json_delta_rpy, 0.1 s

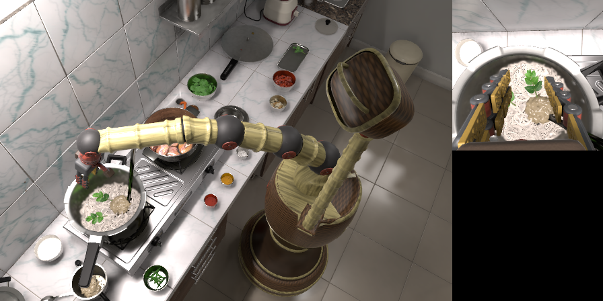R 752 494 353, 28 6 -96, -2 -100 -7, 49. Base. Camera 63 855 1618, 21 -48 -85, -88 -47 4

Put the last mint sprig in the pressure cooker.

{"arm": {"position": {"x": 0.4, "y": -3.4, "z": 1.0}}}
